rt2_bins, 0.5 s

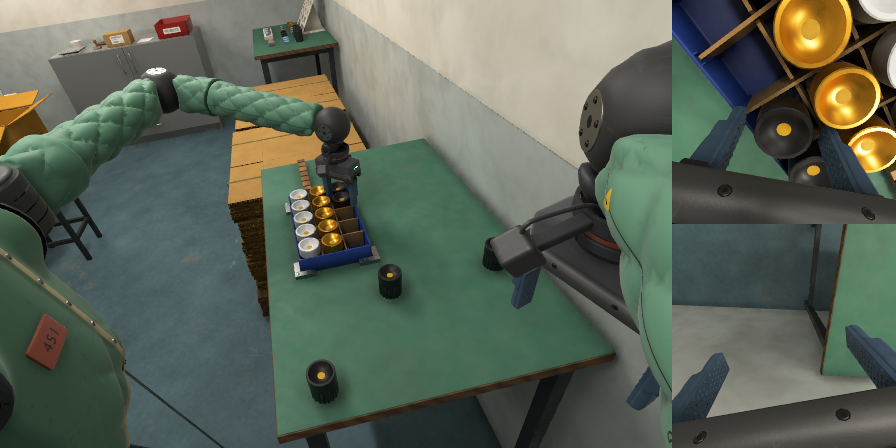R 654 -379 319, 0 0 -100, 0 100 0, 110. L 732 313 59, 0 0 -100, -49 87 0, 68. Base. Camera 396 -490 638, 29 74 -61, 89 -44 -12

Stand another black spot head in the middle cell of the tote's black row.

0 128 128 128 128 128 128 0 129 127 154 128 128 128 97 128 128 128
